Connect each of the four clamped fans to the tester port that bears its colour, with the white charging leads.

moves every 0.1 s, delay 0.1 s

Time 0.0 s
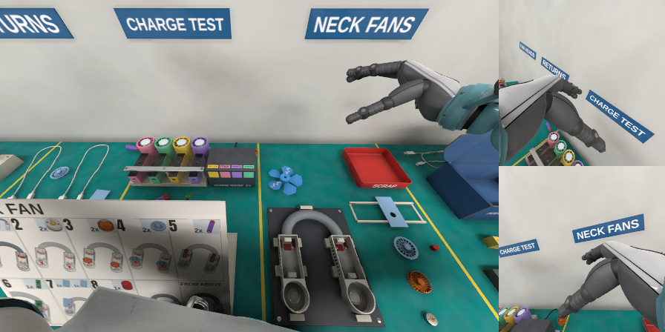C550 R551539335418546535522469593096t515488623i521606624m504606625e622569249 L439496337545548575585503447096t515512623i521394624m504394625e382489245 E510550

hold
E492497
E475490
E460484
E460483
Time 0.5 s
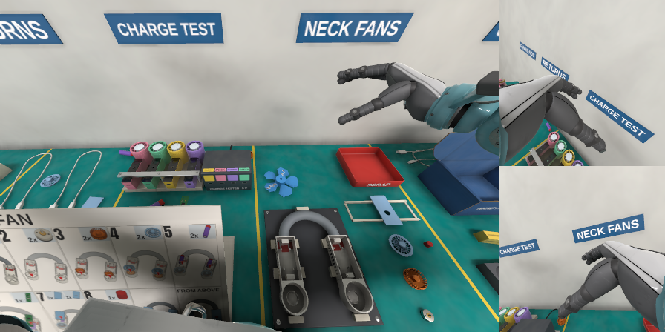C547 R540540339415546526512469594096t515488623i521606624m504606625e619570262 L428497329537548580590503457096t515512623i521394624m504394625e381490231 E504547

hold
hold
hold
hold
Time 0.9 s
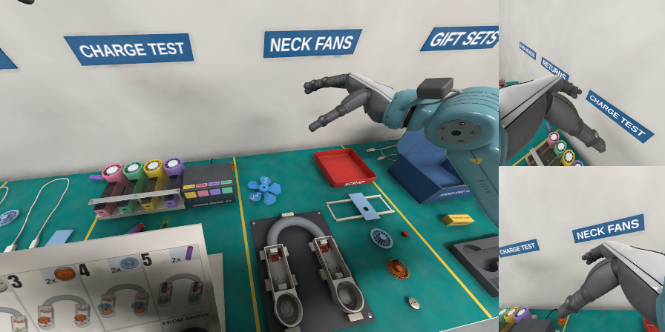C546 R533540341414546520506469595096t515488623i521606624m504606625e617570269 L422497323531548582593503463096t515512623i521394624m504394625e382490223 E500546

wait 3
R500498500 L500499500
R500494499e501492499 L500494499e502493497
R500487499e502484496 L500487498e503484494
R500481498501500500500e501477495 L500481497e504476492
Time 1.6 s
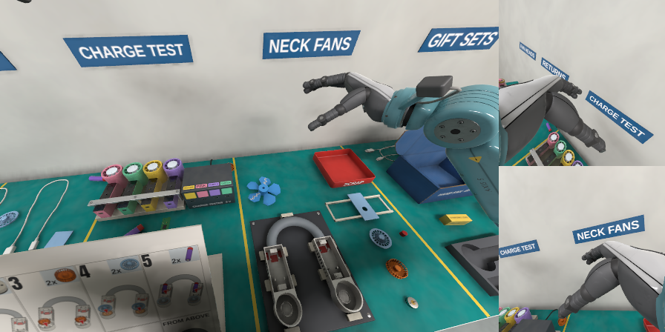C546 R533540342414546520506469595096t515488623i521606624m504606625e618569270 L422496324531548582593503463096t515512623i521394624m504394625e382489223 E500546

R500477499e500475496 L500477498e505473493
R500473500e499473499 L500473500501500500500e506472493
R500475500e499474499 L500475500e505473494
R500478500e499477497 L500478500e504474495
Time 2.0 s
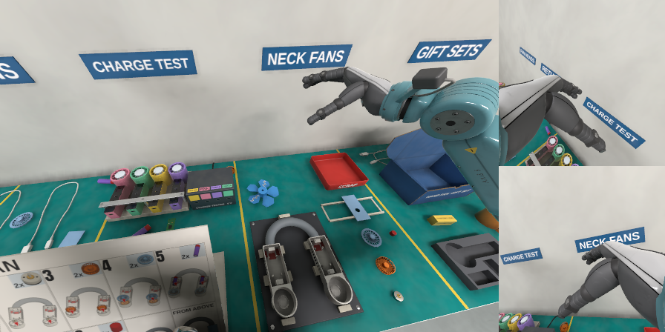C546 R533538345414546520505468595096t515488623i521606624m504606625e618567273 L422495327531547583593503463096t515512623i521394624m504394625e385487224 E500546

R500480500e499478496 L500479500e503475496
R500480500e499477496 L500479500e503475497
R500479500e499477496 L500479500e503475497
R500479500e499477497 L500480500e503475497
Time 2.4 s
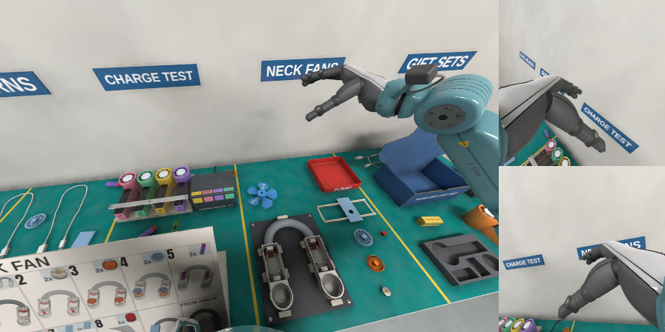C546 R533538349414546520505468595096t515488623i521606624m504606625e617566275 L422495331531547583593503463096t515512623i521394624m504394625e386485226 E500546

R500480500e499477497 L500480501e503475497
R500480501e499477497 L499480501e503475498
R500480501e499477497 L500479501e503475498
R500480500e499477497 L500480500e503475498
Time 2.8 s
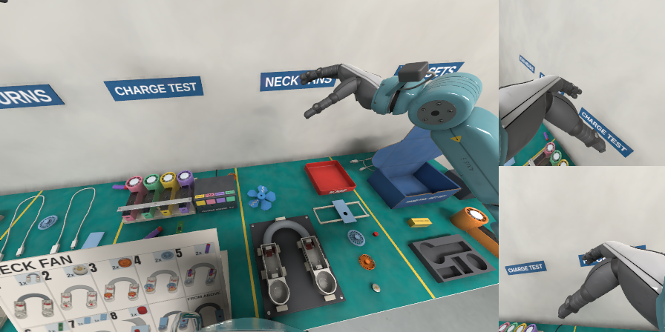C546 R533539352414546520505468595096t515488623i521606624m504606625e616566276 L422495334531547583593503463096t515512623i521394624m504394625e387484228 E500546

R500479500e499477497 L500480500499500500500e503475498
R500480501e499476497 L500480501e503475498
R500483501e500478496 L500483501e503476499
R501489501499500500500e500482496 L500488501e502480499
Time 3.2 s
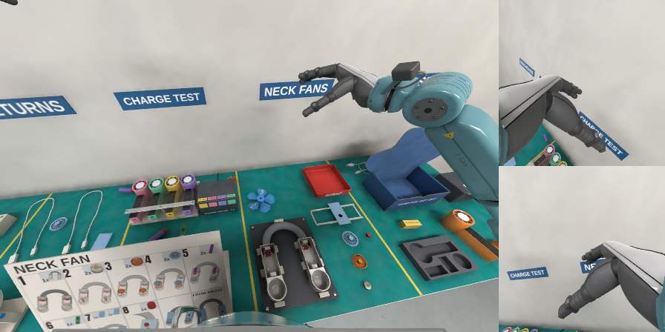C546 R533540355414546520505468595096t515488623i521606624m504606625e616565278 L422497337531548582593503463096t515512623i521394624m504394625e389483230 E500546

Re500490497 L500495501e501489500
R500500501
L500500501
hold
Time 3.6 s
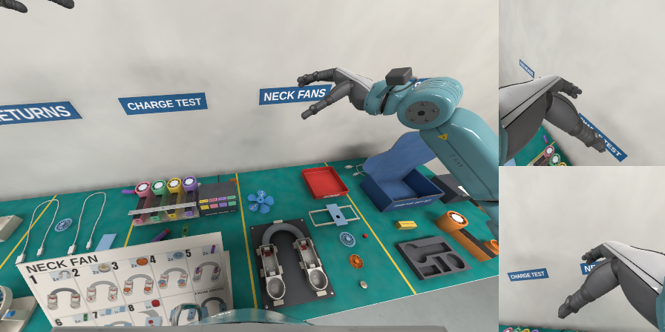C546 R533542356414546520505469595096t515488623i521606624m504606625e616566278 L422498338531548582593503463096t515512623i521394624m504394625e389482230 E500546

R500498499
hold
L500500500
L500504500498500498500
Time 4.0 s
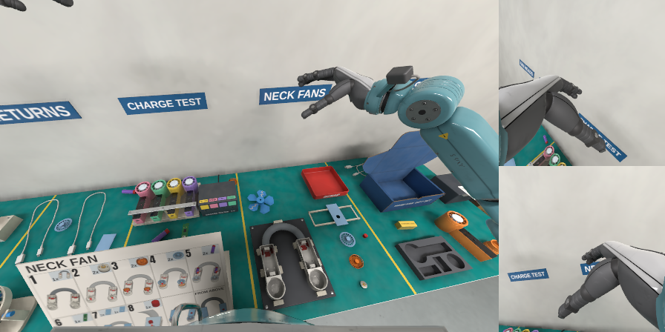C546 R533541356414546520505469595096t515488623i521606624m504606625e616565278 L422498338532548582593503463096t515512623i521394624m504394625e389482230 E500546

L499509500496501495500
L499514499495502492500e495505499
L499518499494502489500e494506498
L500522498492502486500e492508499
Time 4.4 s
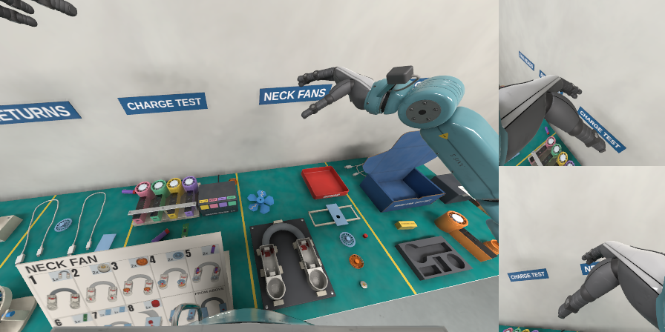C546 R533541356414546520505469595096t515488623i521606624m504606625e616565278 L422505338540549577591487461096t515512623i521394624m504394625e387484230 E500546

L502526497490503482500e490510500
L505528496489503479500e489512500
L507528495489504476500e488514501
L510527495488504473500e486517502
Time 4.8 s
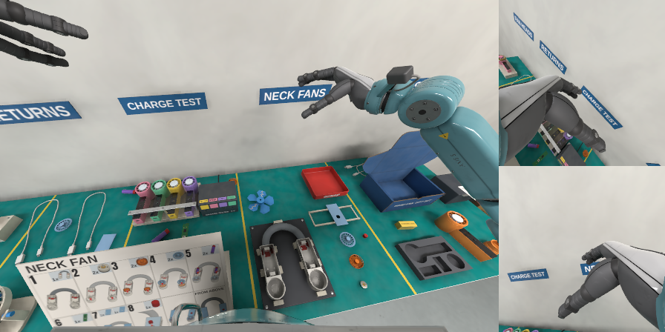C546 R533541356414546520505469595096t515488623i521606624m504606625e616565278 L424515336557546569582458461096t515512623i521394624m504394625e382489230 E500546

L512525494488504469500e486518501
L514523494489503466500e486520501
L515517495489502464500e485522502
L515512497489501462500e485524503
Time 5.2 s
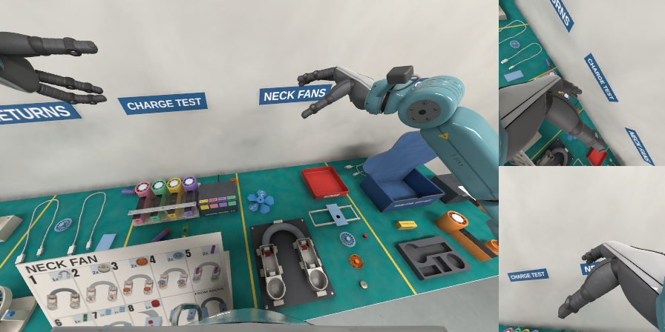C546 R533541356414546520505469595096t515488623i521606624m504606625e616565278 L432524333578518559543415469096t515512623i521394624m504394625e376498231 E500546

L512507500490499459500e486526503
L508503503490496457500e486528503
L503501507489494456500e486530504
L498502511488492456500e487531504
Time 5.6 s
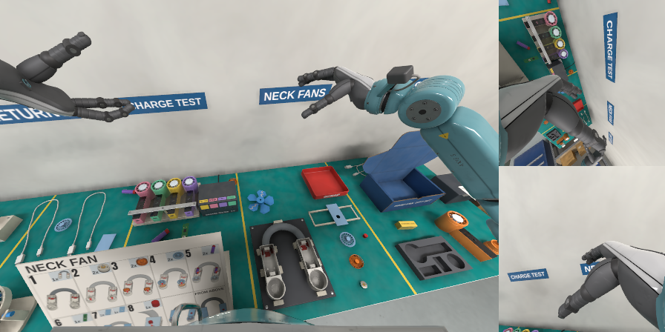C546 R533541356414546520505469595096t515488623i521606624m504606625e616565278 L434524335572477565484403484096t515512623i521394624m504394625e370509232 E500546

L491505515487489456500e489532505
L485510518485487457500e491532506
L481517520482485458500e492533506
L479527522480484460500e494533508
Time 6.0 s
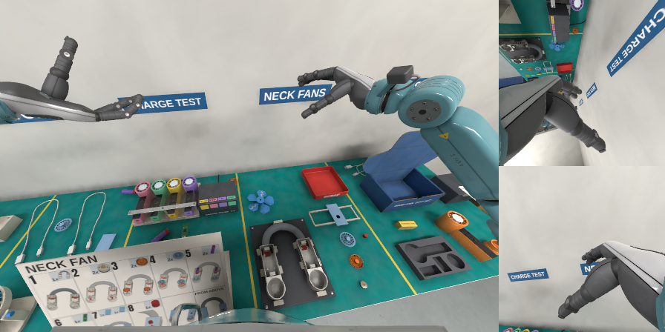C546 R533541356414546520505469595096t515488623i521606624m504606625e616565278 L427527343541459582436424494096t515512623i521394624m504394625e366523235 E500546

L480538521477484463500e496533509
L482549519474484465500e498532508
L487556514472485467500
L494563509470487470500
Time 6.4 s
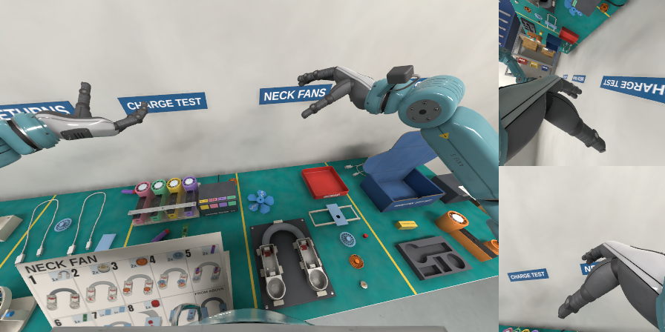C546 R533541356414546520505469595096t515488623i521606624m504606625e616565278 L418548351502481598406465495096t515512623i521394624m504394625e365537238 E500546

L501562506468488470500
L506557504466488468500e504530512
L513549502465489466500
L520545497465491465500
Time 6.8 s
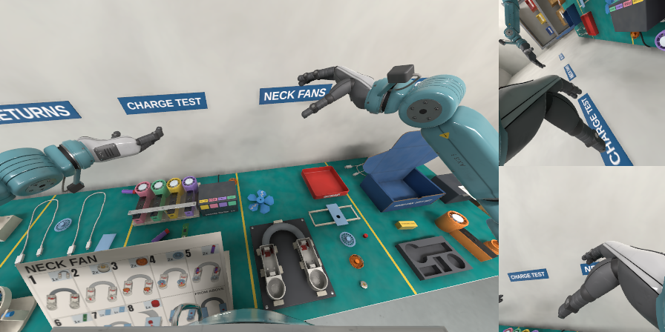C546 R533541356414546520505469595096t515488623i521606624m504606625e616565278 L420574353488532594401508485096t515512623i521394624m504394625e366550244 E500546

L527540494466493467500e509529514
L532535490468496470500e510527513
L534529487470498473500e510523512
L534522486473500476500
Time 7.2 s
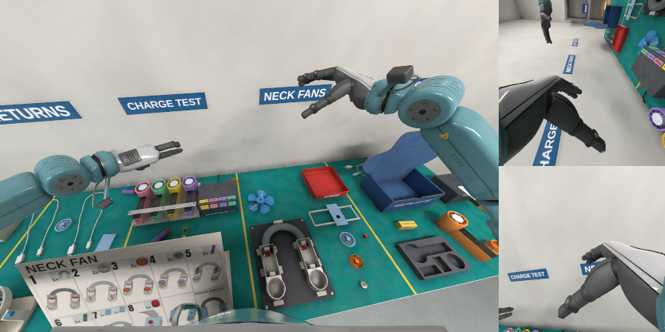C546 R533541356414546520505469595096t515488623i521606624m504606625e616565278 L435593348510576564416541464096t515512623i521394624m504394625e370561249 E500546

L534516485475502479500
L531511486478502482500
L528508487481502485500
L523504488485503488500
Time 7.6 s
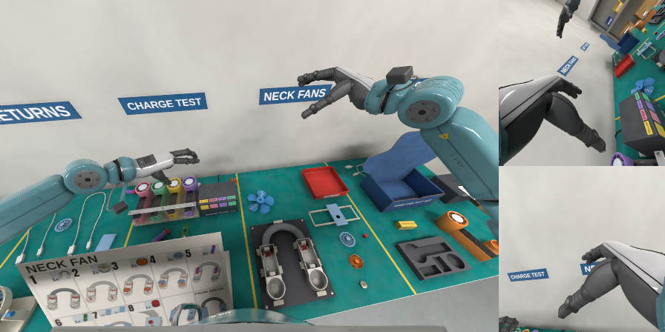C546 R533541356414546520505469595096t515488623i521606624m504606625e616565278 L448598342530586541426548454096t515512623i521394624m504394625e374568253 E500546

L518502490489503491500
L512501493492502494500
L507501496495501496500
hold
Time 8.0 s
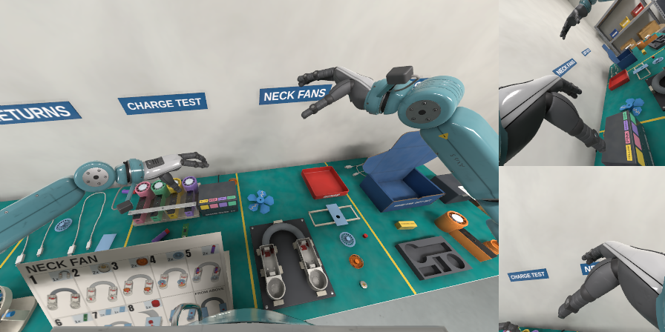C546 R533541356414546520505469595096t515488623i521606624m504606625e616565278 L454598338541587529430550450096t515512623i521394624m504394625e376570255 E500546

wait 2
L500500500
R499500499499500501500
R497500497498499504500
R495499495496497506500
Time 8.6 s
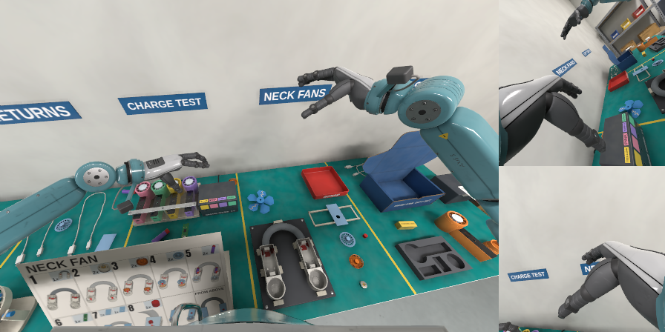C546 R533541356413545519506470595096t515488623i521606624m504606625e616566278 L454598338541587529430550450096t515512623i521394624m504394625e376570255 E500546

R494498492493496509500e502499499
R492498490491495512500e503499497
R491497489489494514500e502500497
R492495488487493517500e502501496
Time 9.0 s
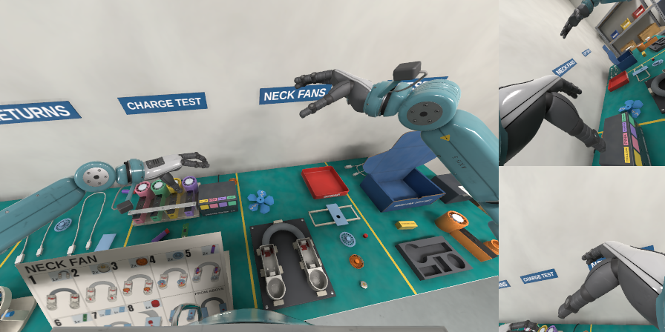C546 R529539351405531507502484599096t515488623i521606624m504606625e617566277 L454598338541587529429550450096t515512623i521394624m504394625e376570255 E500546

R492494486484493519500e502502496
R493492486482493521500e503502495
R495489487480492524500e503502495
R497487488478492526500e503502494
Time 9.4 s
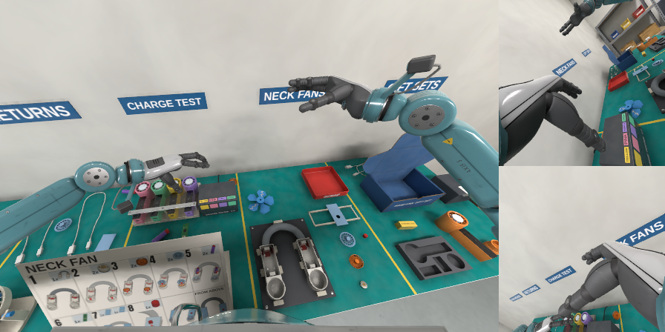C546 R526535345400506494495506600096t515488623i521606624m504606625e618566275 L454598338541587529430550450096t515512623i521394624m504394625e376570255 E500546

R500486490475493527500e503502494
R504486493472493529500e503502493
R508486498470493531500e503503493
R512488503468494532500e503502493
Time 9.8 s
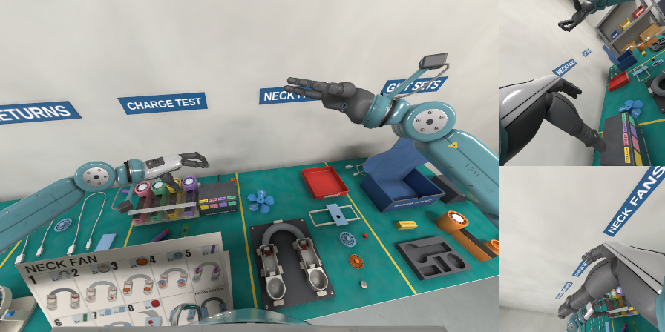C546 R528527341411456491472541587096t515488623i521606624m504606625e619567272 L454598338541587529429550450096t515512623i521394624m504394625e376570255 E500546

R515491508465495532500e503502493
R518495512463495533500e504502492
R521501516462496534500e504502492
R523509520460497534500
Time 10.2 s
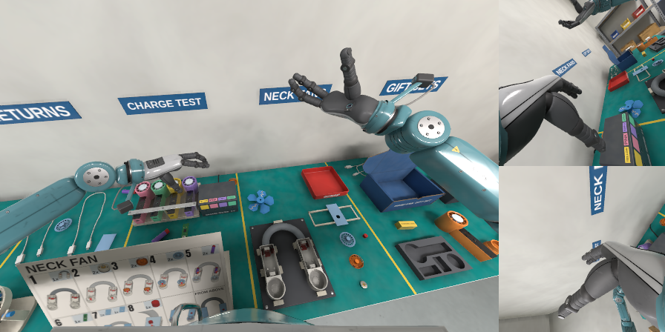C546 R535523346436425515446558560096t515488623i521606624m504606625e621568269 L454598338541587529430550450096t515512623i521394624m504394625e376570255 E500546

R524516522458498533500
R524524523457499533500
R522533522456500533500
R520540520456500532500
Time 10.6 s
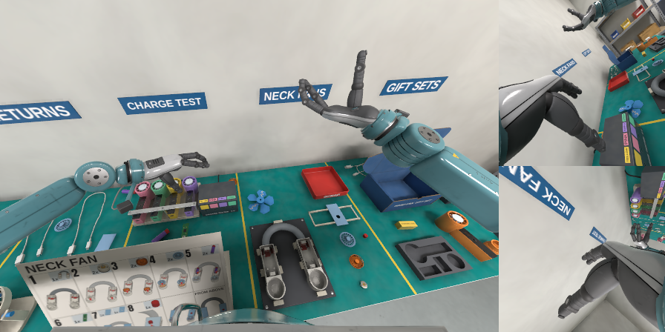C546 R548534359478431569414547519096t515488623i521606624m504606625e623569265 L454598338541587529430550450096t515512623i521394624m504394625e376570255 E500546

R518545516456501531500e503500493
R515550511456501530500e502501493
R511554505455501531500e502501493
R507553500457502529500e502500495
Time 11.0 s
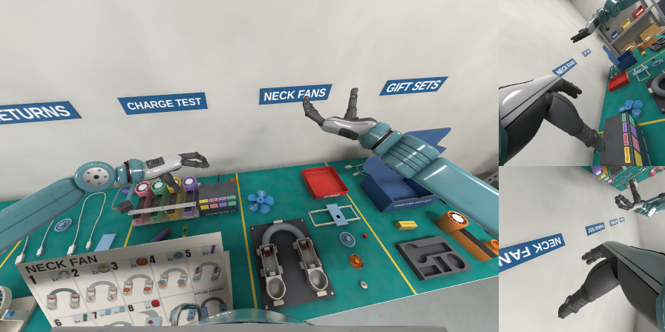C546 R555553365497475597401516501096t515488623i521606624m504606625e624569262 L454598338541587529429550450096t515512623i521394624m504394625e376570255 E500546

R503549495460502527500e502500496
R499546490461502526500e502500496
R496541486463502524500e501500497
R494537483465501523500e501500497
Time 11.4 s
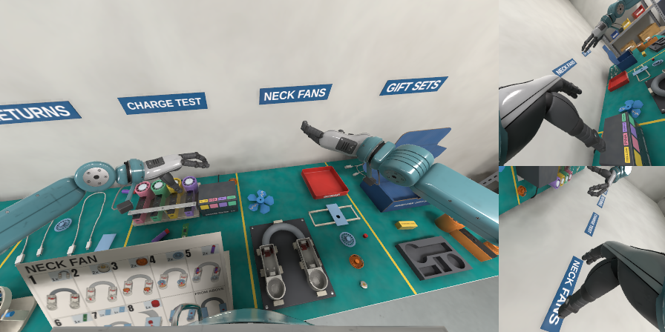C546 R555578361498539592404474508096t515488623i521606624m504606625e625569260 L454598338541587529429550450096t515512623i521394624m504394625e376570255 E500546

R493532481468501521500e501500497
R492527480470501520500e501500497
R491522480472501518500e500500498
R490518480474500516500e500501498
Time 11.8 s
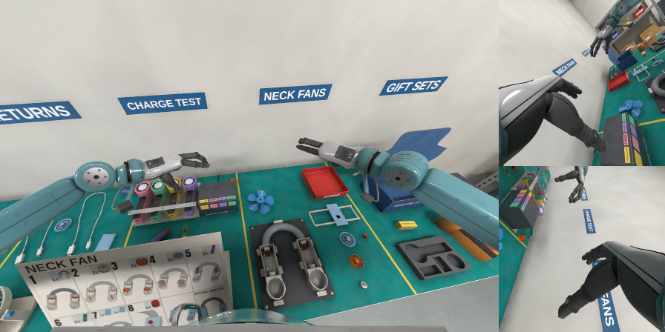C546 R551592352482573566415455526096t515488623i521606624m504606625e625569259 L454598338541587529429550450096t515512623i521394624m504394625e376570255 E500546

R490513481477500515500
R491510483479500513500
R492507484482500511500
R493505486485500510500
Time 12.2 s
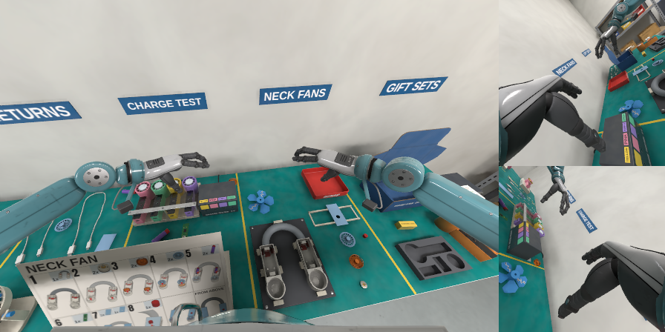C546 R547597343467585541424450541096t515488623i521606624m504606625e625570258 L454598338541587529430550450096t515512623i521394624m504394625e376570255 E500546

R495504489488500508500
R496502492491500505500
R497501495494500503500
R499500498497500502500
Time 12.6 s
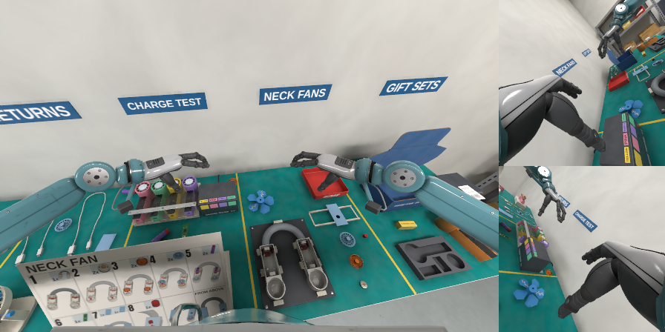C546 R545598339460587529428450549096t515488623i521606624m504606625e625570258 L454598338541587529430550450096t515512623i521394624m504394625e376570255 E500546

R500500499
R500500500
hold
hold
R500493500 L500493500
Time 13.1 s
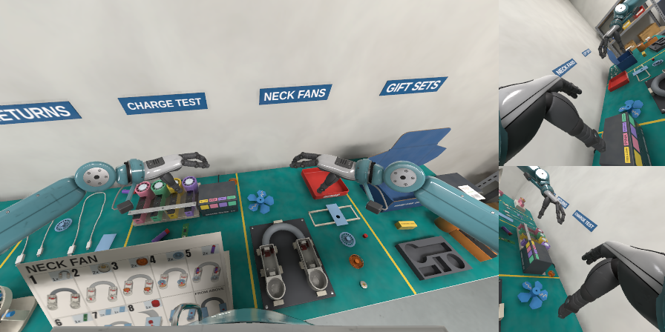C546 R545598339459587528429450549096t515488623i521606624m504606625e625570258 L454598338541587529430550450096t515512623i521394624m504394625e376570255 E500546

R500485500 L500485500
R500476500 L500475500
R499469500 L500468500
R500461500 L500461500
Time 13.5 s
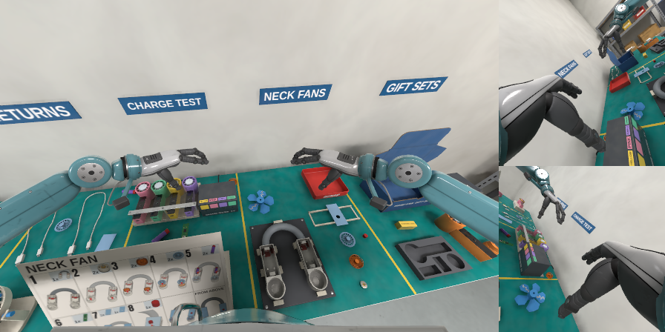C546 R545591339459587528429450549096t515488623i521606624m504606625e626567259 L454590338541587529430550450096t515512623i521394624m504394625e374567256 E500546

R500458500 L500458500
R500461500 L500461500
R500467500 L500467500
R500476500 L500476500
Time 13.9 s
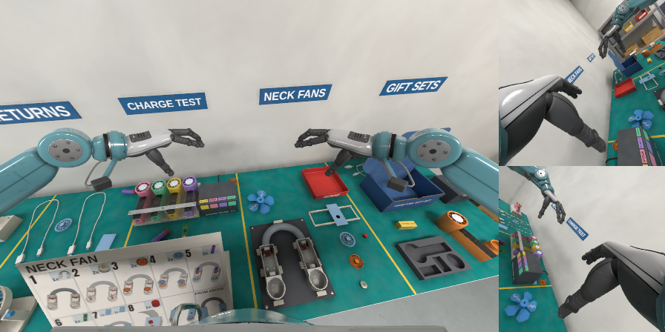C546 R545574339459587528429450549096t515488623i521606624m504606625e627562262 L454574338541587529429550450096t515512623i521394624m504394625e374562260 E500546

R500484500 L500484500
R499492500 L500492500
hold
hold
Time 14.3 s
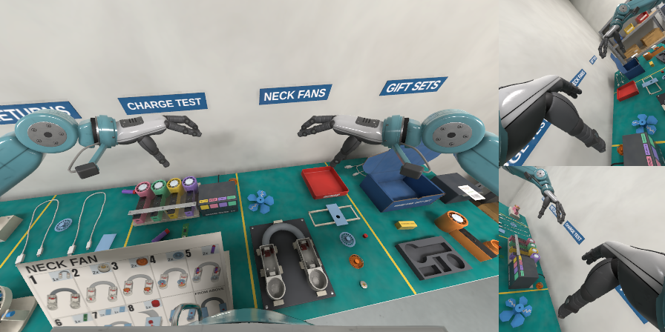C546 R545568339459587528429450549096t515488623i521606624m504606625e627561263 L454568338541587529429550450096t515512623i521394624m504394625e374561261 E500546

hold
Lm500501500
Li498500500m500515500
Li496500500m500547485
Li495500500m501556465
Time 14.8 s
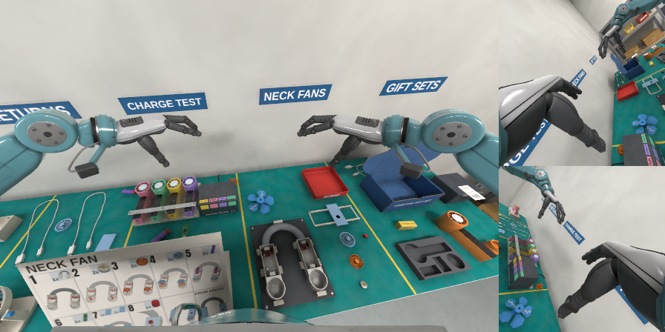C546 R545568339459587528429450549096t515488623i521606624m504606625e627561263 L454568338541587529430550450094t515512623i519394624m504412624e374561261 E500546

Li496500500m502544453
Lm502520462
hold
hold
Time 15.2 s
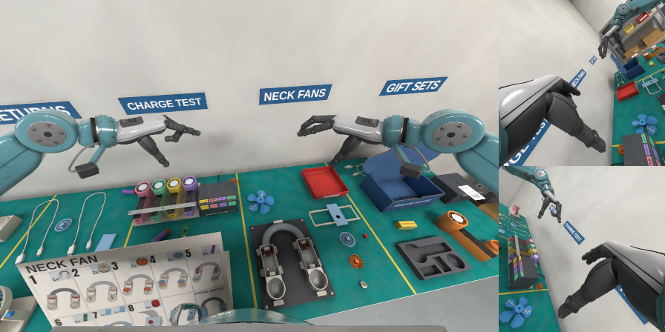C546 R545568339459587528429450549096t515488623i521606624m504606625e627561263 L454568338541587529430550450072t515512623i516395624m506456575e374561261 E500546

hold
B499502500
B497508501
B495516502
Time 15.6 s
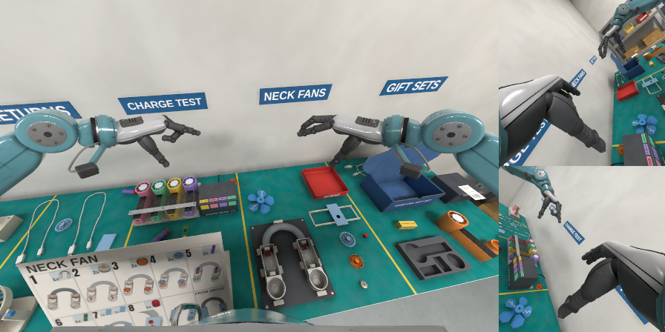C546 R544568339459587528429450549096t515488623i521606624m504606625e627561263 L454568338541587529429550450072t515512623i516395624m506456575e374561261 E500546

B492525502
B489533503
R499500499 B486540504
L499500499 B484546504
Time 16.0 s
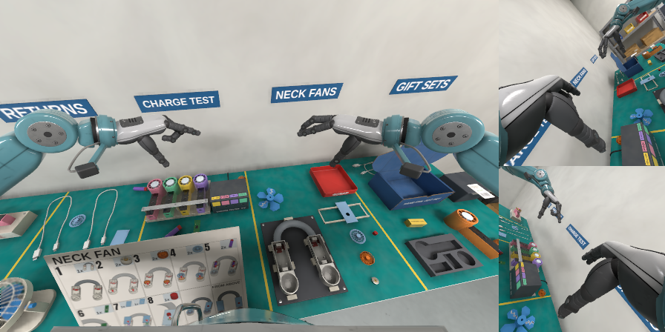C546 R545568339459587528429450549096t515488623i521606624m504606625e629561264 L454568338541587529429550450072t515512623i516395624m506456575e376561262 E500546

R499499499501500500500 B482552504
B480556505
B479560506
B478563506
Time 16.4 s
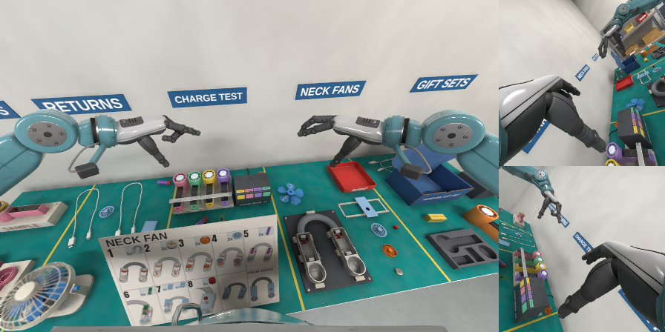C546 R545568339459586529429450549096t515488623i521606624m504606625e627561263 L454568338541587529429550450072t515512623i516395624m506456575e373561261 E500546

B477564506
B477565506
R500500500 B478564506
B478562506
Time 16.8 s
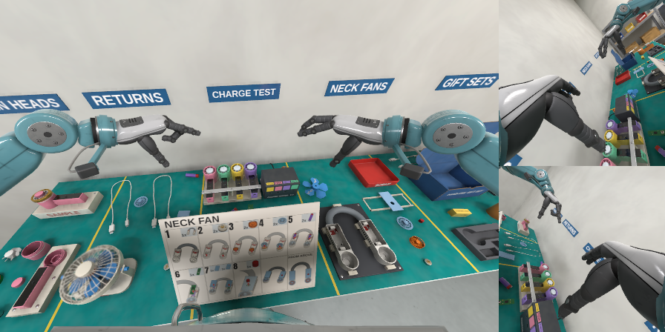C546 R545568339459586529429450549096t515488623i521606624m504606625e627561263 L454568338541587529430550450072t515512623i516395624m506456575e374561261 E500546

B479559505
B481556505
B483551505
B484545504
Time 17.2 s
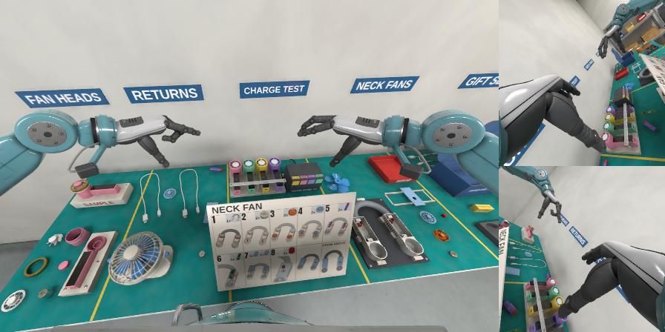C546 R545568339459586529429450549096t515488623i521606624m504606625e627561263 L454568338541587529430550450072t515512623i516395624m506456575e374561261 E500546

B486538503
B489531503
B492523503
B495515502
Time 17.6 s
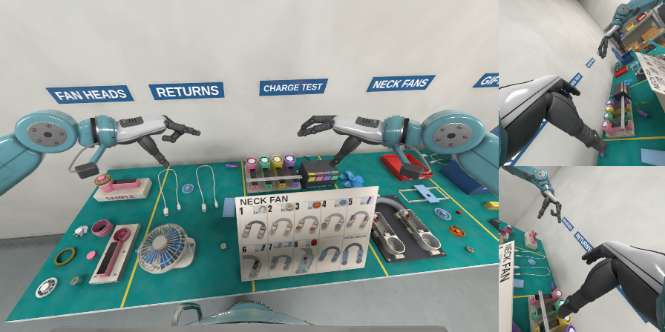C546 R545568339459586529429450549096t515488623i521606624m504606625e628561263 L454568338541586529430550450072t515512623i516395624m506456575e375561261 E500546

B498507500
B500505500
B500510501
B499520502
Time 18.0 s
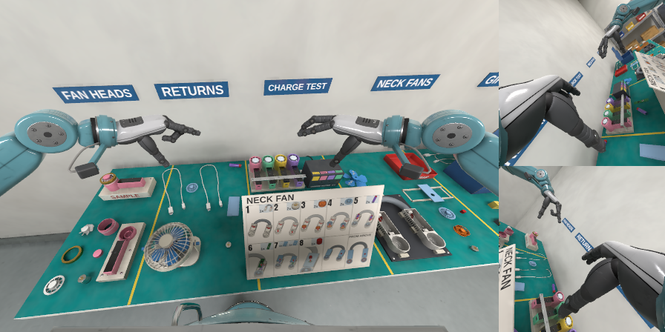C546 R544568339458586529429449549096t515488623i521606624m504606625e626561263 L454568338541587529429550450072t515512623i516395624m506456575e372561260 E500546

B499531502
B499540503
B498547503
B498553504
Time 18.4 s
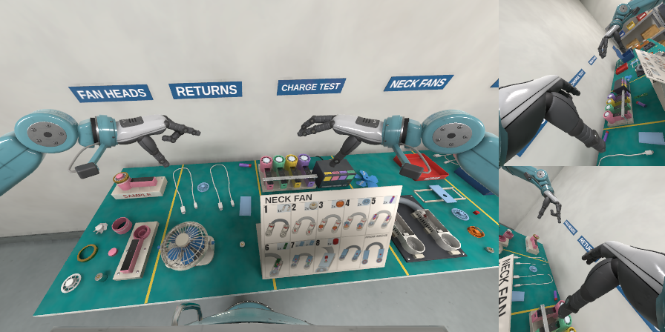C546 R544568339459586529429450549096t515488623i521606624m504606625e629561263 L454568338541587529429550450072t515512623i516395624m506456575e376561261 E500546

B498558504
B498563504
B497566505
B497568505
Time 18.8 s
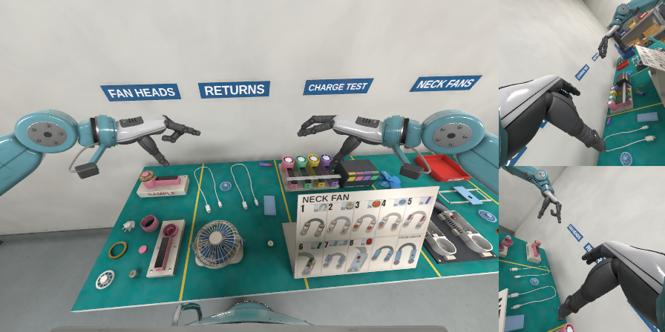C546 R545568339459586529429450549096t515488623i521606624m504606625e627561263 L454568338541587529430550450072t515512623i516395624m506456575e374561260 E500546

B498568505
B498567505
B498564505
B498561504
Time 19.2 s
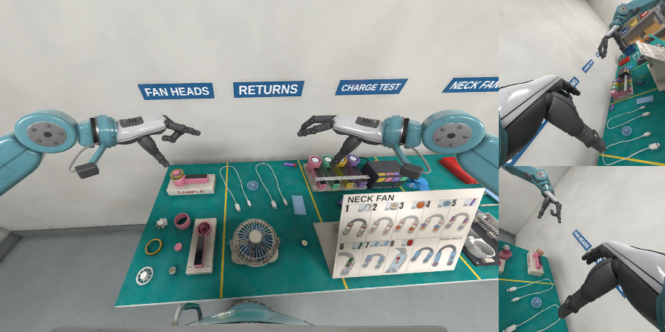C546 R545568339459586529429450549096t515488623i521606624m504606625e631561263 L454568338541587529430550450072t515512623i516395624m506456575e377561261 E500546

B498556504
B498550504
B498543503
B499535502
